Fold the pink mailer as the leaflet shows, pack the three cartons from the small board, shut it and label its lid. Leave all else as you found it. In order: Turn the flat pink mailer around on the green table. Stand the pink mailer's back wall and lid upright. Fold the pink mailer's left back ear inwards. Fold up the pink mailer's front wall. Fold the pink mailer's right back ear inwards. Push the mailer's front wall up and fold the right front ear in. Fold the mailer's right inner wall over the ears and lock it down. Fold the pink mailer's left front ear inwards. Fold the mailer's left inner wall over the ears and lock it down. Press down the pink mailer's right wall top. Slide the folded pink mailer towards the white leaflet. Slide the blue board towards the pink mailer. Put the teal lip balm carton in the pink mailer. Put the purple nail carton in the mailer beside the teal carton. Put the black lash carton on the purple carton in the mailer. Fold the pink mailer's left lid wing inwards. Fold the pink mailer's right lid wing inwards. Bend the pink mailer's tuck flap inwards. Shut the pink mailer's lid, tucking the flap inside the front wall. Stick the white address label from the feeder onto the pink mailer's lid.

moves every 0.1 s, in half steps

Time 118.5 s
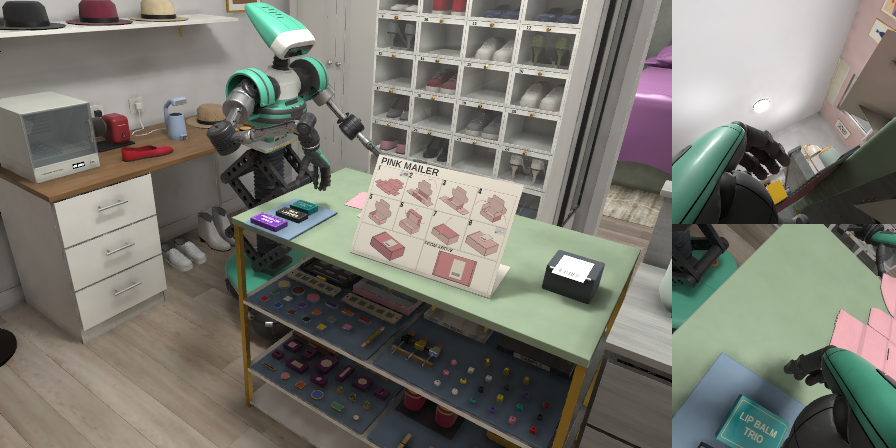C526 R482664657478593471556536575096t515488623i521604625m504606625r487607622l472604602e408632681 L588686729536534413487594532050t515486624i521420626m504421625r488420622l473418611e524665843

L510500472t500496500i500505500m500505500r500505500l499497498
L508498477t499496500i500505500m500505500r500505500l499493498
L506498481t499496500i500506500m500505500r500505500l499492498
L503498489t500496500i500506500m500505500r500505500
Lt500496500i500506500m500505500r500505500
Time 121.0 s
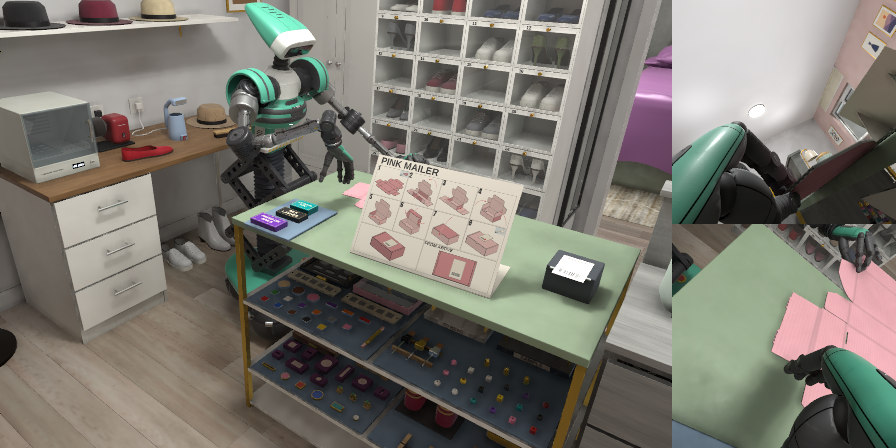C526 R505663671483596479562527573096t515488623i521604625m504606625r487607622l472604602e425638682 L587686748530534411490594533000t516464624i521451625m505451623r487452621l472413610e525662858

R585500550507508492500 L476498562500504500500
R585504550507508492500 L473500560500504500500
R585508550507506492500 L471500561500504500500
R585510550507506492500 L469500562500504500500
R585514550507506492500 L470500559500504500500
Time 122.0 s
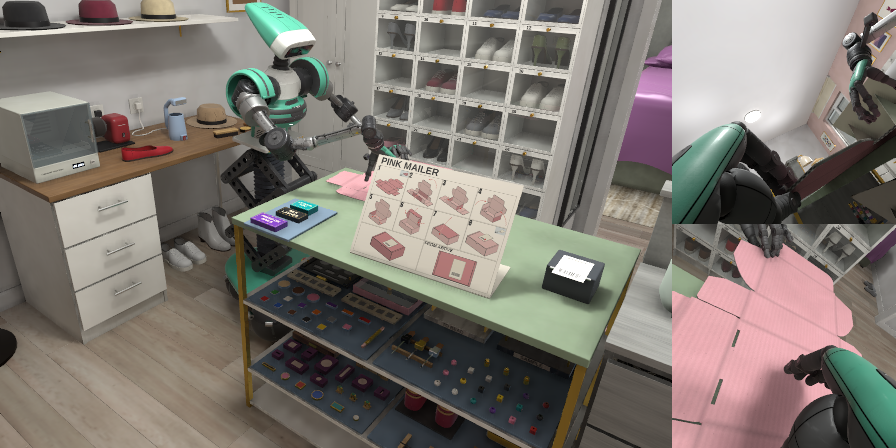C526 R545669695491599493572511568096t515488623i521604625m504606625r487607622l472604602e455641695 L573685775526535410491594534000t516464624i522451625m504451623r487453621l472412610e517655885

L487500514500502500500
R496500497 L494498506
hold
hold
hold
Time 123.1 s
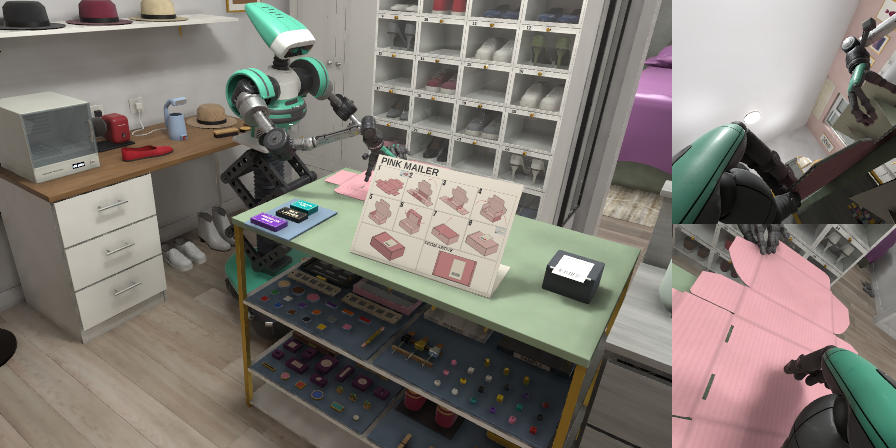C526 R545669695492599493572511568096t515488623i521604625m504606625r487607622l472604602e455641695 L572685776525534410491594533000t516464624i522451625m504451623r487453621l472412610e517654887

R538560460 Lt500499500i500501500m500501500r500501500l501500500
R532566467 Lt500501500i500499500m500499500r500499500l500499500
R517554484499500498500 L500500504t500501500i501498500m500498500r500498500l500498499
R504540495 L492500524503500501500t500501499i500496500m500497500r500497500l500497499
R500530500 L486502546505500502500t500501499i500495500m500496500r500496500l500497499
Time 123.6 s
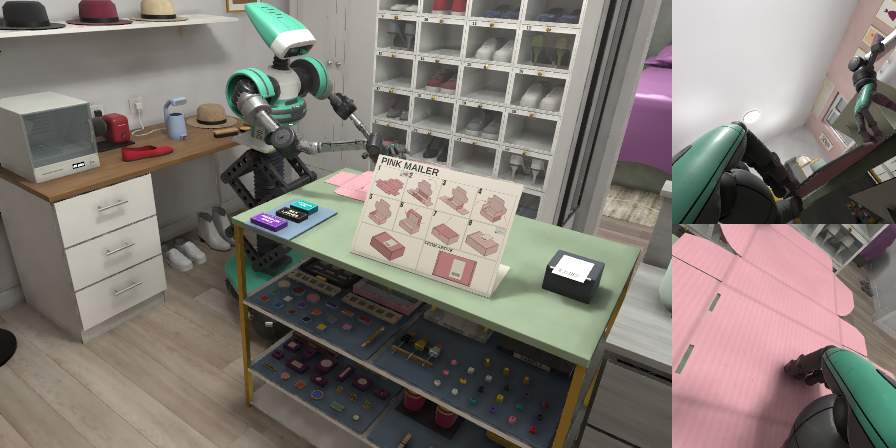C526 R551681689494600494572509568096t515488623i521604625m505606624r487607622l472604602e461641699 L571685779525536410491593535003t516468624i521451625m504449623r488451621l472411609e516653888

R496530500m499501501 L484508563508500503500t500507499i501484500m500489501r499485502l501494498
Rm499501502 L484514567514500504500t500513500i501476499m500486501r498478502l500491496
L486520571523500506500t499516500i500477499m500482502r499479501l499487494
L485524569529500507500t499515501i499481500m500481502r499483499l500490495
Rm499502503 L490518546521500505500t500508500r500491499
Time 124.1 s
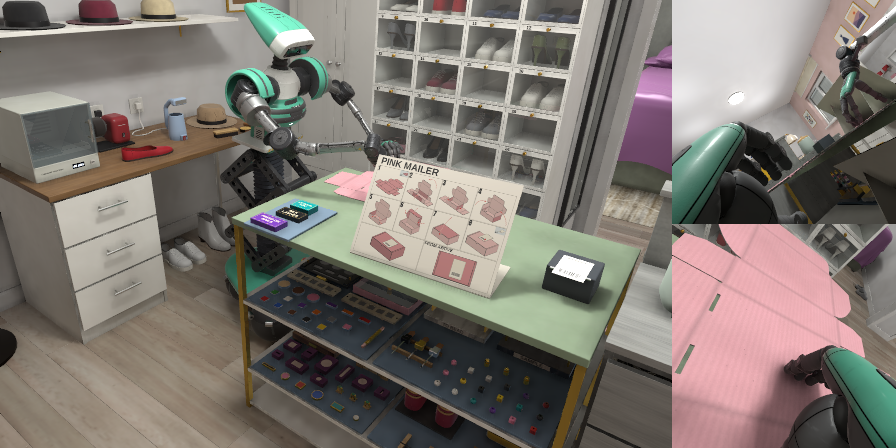C526 R551682689497600495573506568096t515488623i521604625m504605624r487607622l472604602e460642699 L566690798524552418487585550046t515486624i521423625m504426625r486425622l471398603e514638900

Rm499503503 Lt500502500r501495499l501497498
L504502498501502502500t500499500m500497500r501496500
hold
Rm499503501
Rm499504501 Ll500501501
Ll500502502
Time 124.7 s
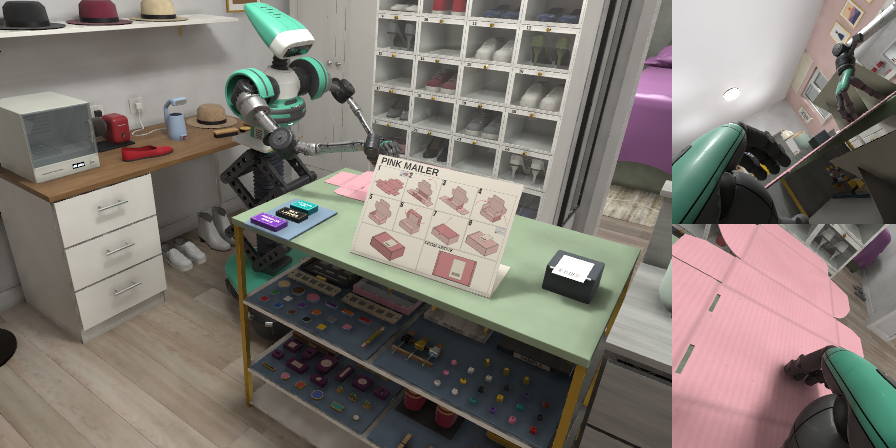C526 R551682689497600495573505568096t515488623i521604625m505605625r487607622l472604602e460642699 L565691799522553418487585551050t515486624i521421626m504421625r487420622l472396602e514635902

Rm498504501 L505502497l500503502
L507504496l500503502
Rm498505501 Ll500503502
Ll501503502
Ll501503502
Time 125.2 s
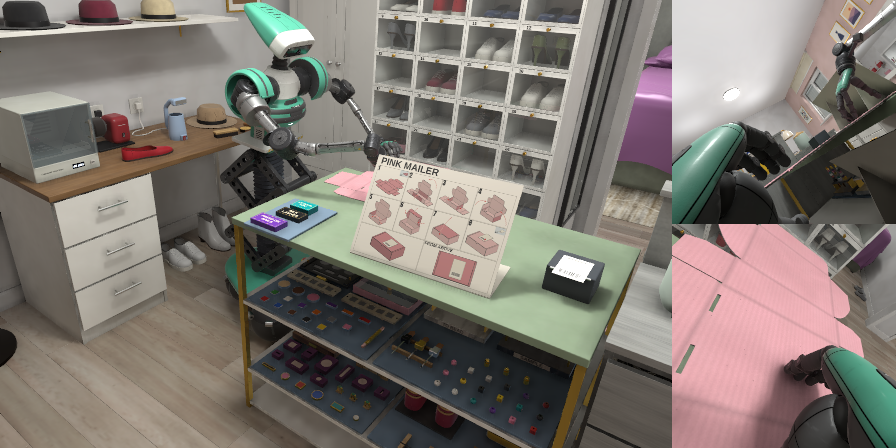C526 R551682689497600495573505569096t515488623i521604625m504605625r487607622l472604602e460642699 L566691798522553418487585551050t515486624i521421626m504421625r487420622l472401605e514636901

Ll500503501
Rm498505501 L504502498l500504502
Rm498506501 L495508496504502503500l500503501
L482522487508504507500l500502501
R500528500m498506500 L464538478513508511500l500502501
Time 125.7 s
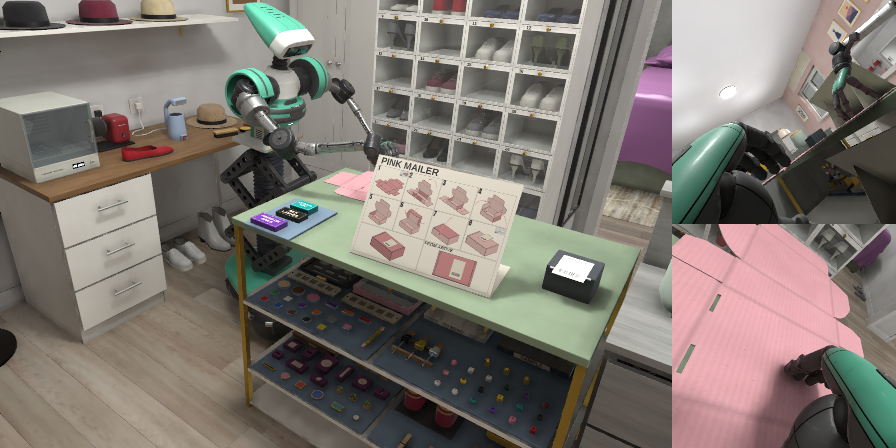C526 R551682689497600495573505569096t515488623i521604625m504606626r487607622l472604602e460642699 L564693798520555419486583554050t515486624i521421626m504421625r487420622l472407608e514636901

L445554473516512514500l500503501e489522497
Rm498506500 L430564471520514517500l500504501e481530499
L422572471525514518500l500504501e476534497
L417576471530510518500l500502500e474534498
Rm498506500 L418576473533506516500l500502500e470536498
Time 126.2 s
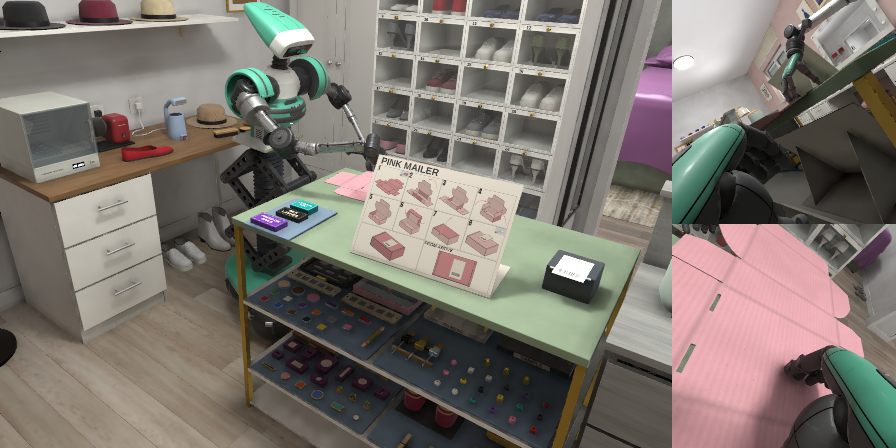C526 R551682689497600495573506569096t515488623i521604625m504606625r487607622l472604602e460642699 L547707792505570428482571568050t515486624i521421626m504421625r487420622l472412609e510644900

L424574477533500512500l500505500e465538498
Rm497507500 L438562481531492508500l500505500e460538496
L453550484527484504500l500504500e453536497
L470536486521476498500
L485520490515470494500
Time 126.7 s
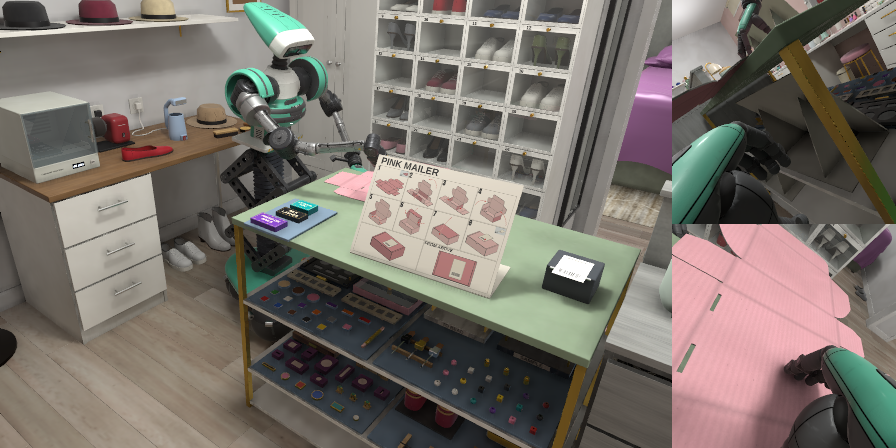C526 R551682689497600495572506569096t515488623i521604625m504606625r487607622l472604602e460642699 L529725787504587451470548582050t515486624i521421626m504421625r487420622l472418609e499653899

L501506493510464493500e449528498
L509492495503462489500e452524498
L519480497500462487500e453520497
Rm498507500 L522474502495466487500e456516498
L522472504493470488500e462512497
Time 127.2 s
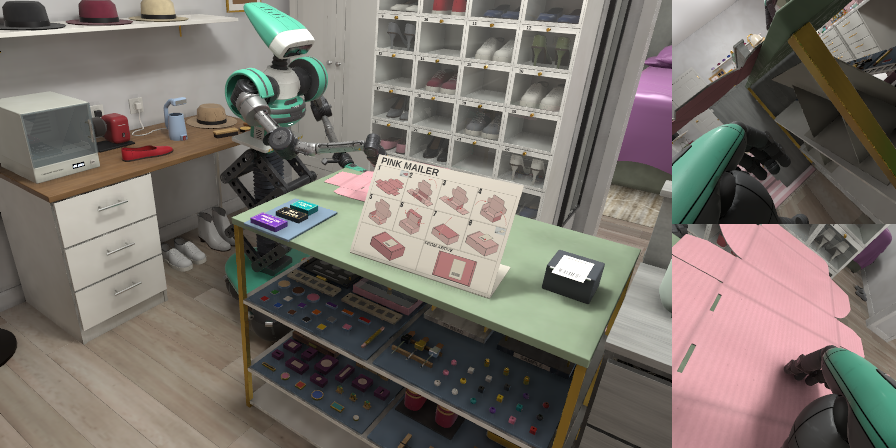C526 R551682689497600495572506569096t515488623i521604625m504606625r487607622l472604602e460642699 L532721786527587458450550571050t515486624i521421626m504421625r487420622l472418609e486659899

L518474504493476490500e469510496
L515480503495482491500e476506497
Rm497507500 L511488503497488495500e486504499
hold
hold
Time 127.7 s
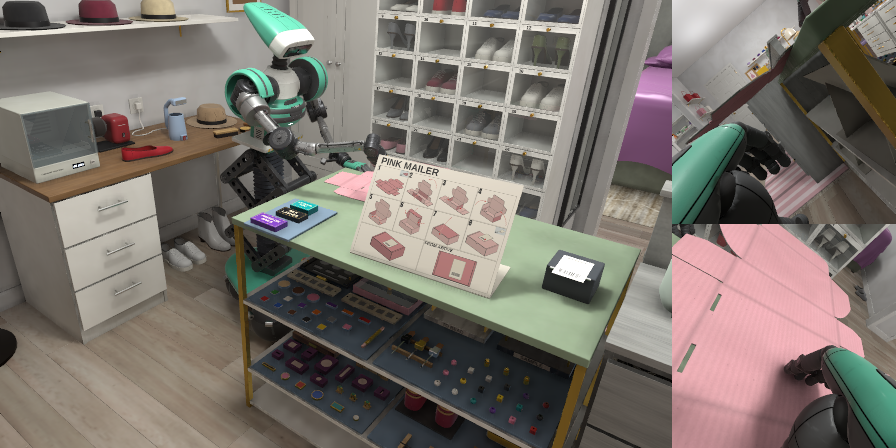C526 R551682689497600495572506569096t515488623i521604625m504606625r487607622l472604602e460642699 L535716788538583459444556561050t515486624i521421626m504421625r487420622l472418609e481660898

hold
hold
Rm498508500 Lt513494501i501491500m500497501
Lt540474494i502473496m500484502r500490500l499497500
Lt553451479i504454486m500451495r498469497l496488497
Lt540435462i505449475m500443486r496449486l492477491
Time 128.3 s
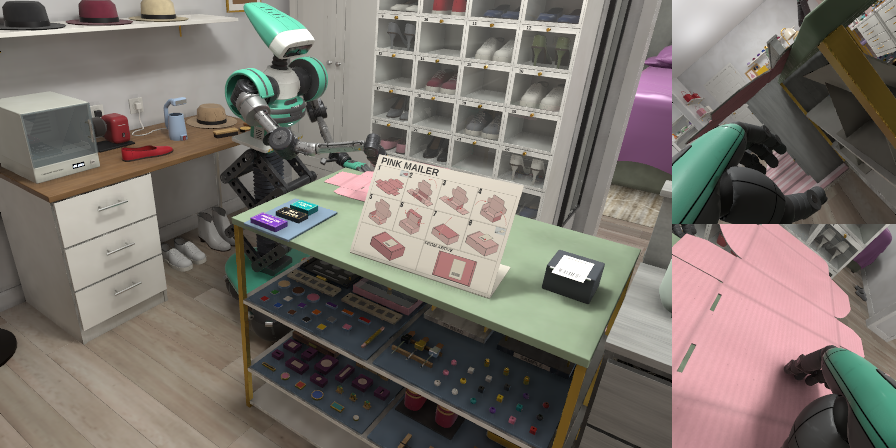C526 R551682689497600495572506569096t515488623i521604625m504606625r487607622l472604602e460642699 L535716788538583459444556561051t553464620i523394622m504401628r487408622l471414609e481661898

Lt504432454i504464477m500447476r496450478l490468482
Lt485452466i502482485r497467480l492473481
Lt486478484i501493492r499486488l495483485
Lt491494498m500495495r500494494l498492492
L506502494t497499501
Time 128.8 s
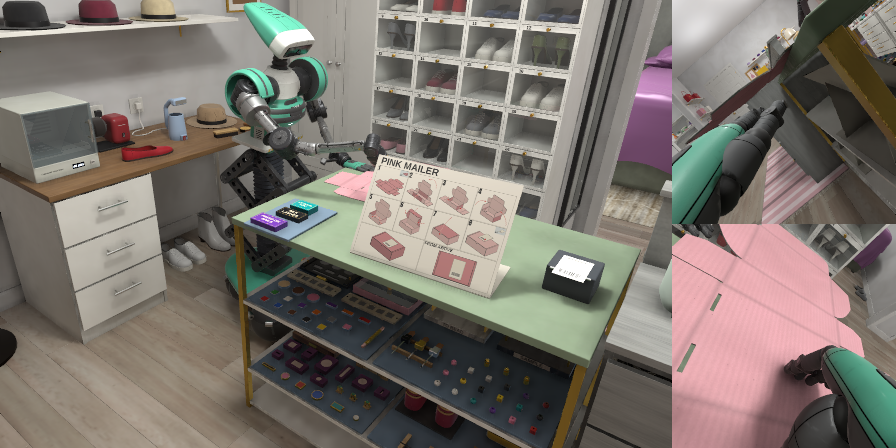C526 R551682689497600495572506569096t515488623i521604625m504606625r487607622l472604602e460642699 L535716788538583459444556561029t558397574i527357598m504348604r483357599l460379587e481661898

L531502468r500498498
L559502437501498502500t501500500
L574498418503498505500l500500499
L570492413506498506500t501500500e582530429
L559474419506496508500e583516434
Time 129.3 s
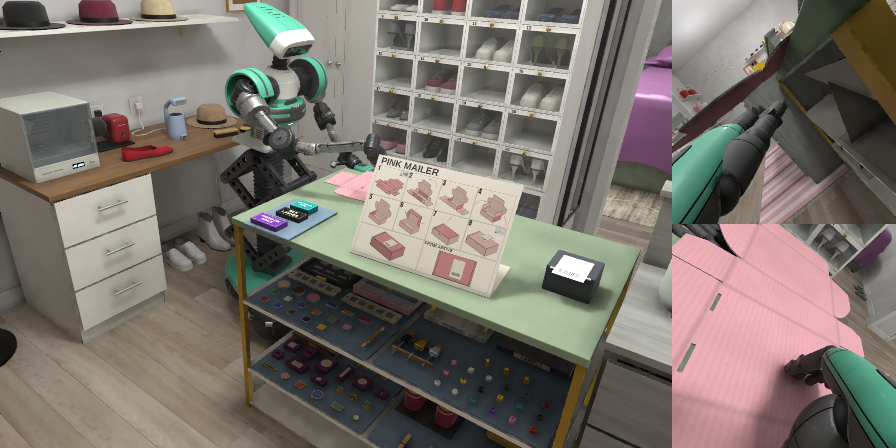C526 R551682689497600495573506569096t515488623i521604625m504606625r487607622l472604602e460642699 L548716773537584461442554561030t558397574i527356597m504346602r483355597l460377585e494668886

Rm497508501 L547454430509494509500t498499500e576504442
L529436448510490511500t499500500e561498452
L514430463510486511500l500500501e544500459
L506434469508480511500t501500500
Rm497508499 L505444470507474510500t499500500
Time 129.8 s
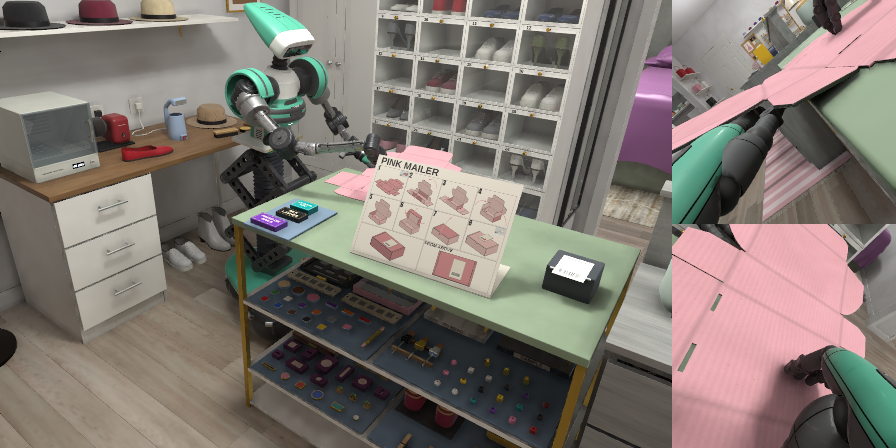C526 R551682689497600495573505569096t515488623i521604625m503608626r487607622l472604602e460642699 L554702761533590472431543557030t557397574i526357597m504346602r483355597l460377585e508669873

L501458472506470508500
L498468474505468509500l500500499
Rm499502500 L490460469505482509500t499499499
Rm500500501 L483448459504498507500t502499498l500500499
Rm501498501 L476452447505510504500
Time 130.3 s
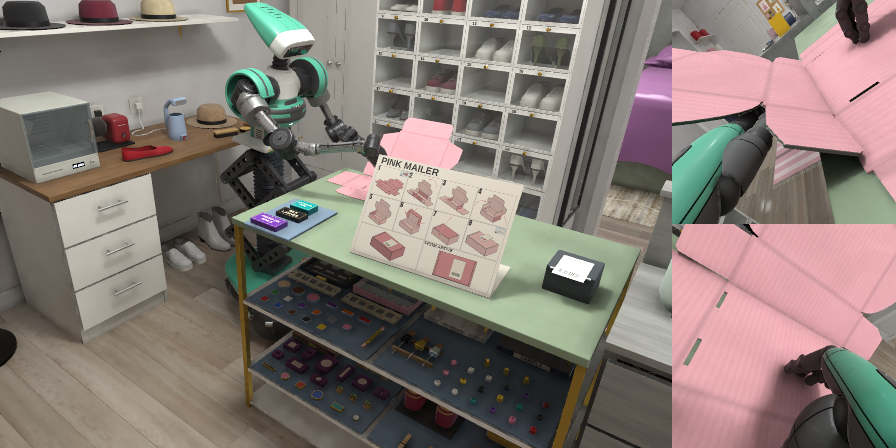C526 R551682689497600495573505568096t515488623i521604625m502613624r487607622l472604602e460642699 L552691755531594483418535546029t551396576i527356597m504346602r483355597l460377585e508675857

Rm501497502 L471464436501512502500
Rm502496502 L466486432500510500500t506500497e504502444
Rm502495502 L465502435t506500497
Rm502494503 L476508454500504500500
Rm502493503 L491506480t509502498
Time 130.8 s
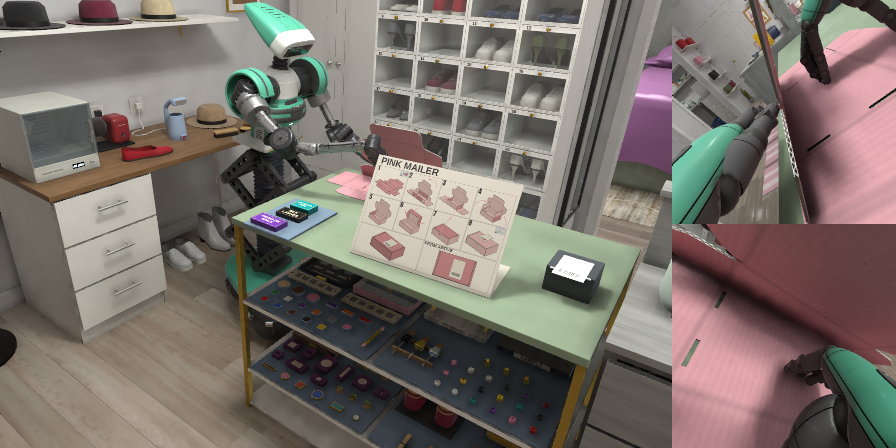C526 R552682689497600495573506568096t515488623i521604625m502611624r487607622l472604602e460642699 L545687741528594481421534551027t550394574i527356597m504346602r483355597l460377585e508676844

Rm502492503 L517500523499500498500t507502498
Rm503491503 L533494557502496499500t507502499
Rm503490503 L506500567502496499500
Rm503490503 L464510555t502502502
Rm503489504 L428516547500498500500e468508551
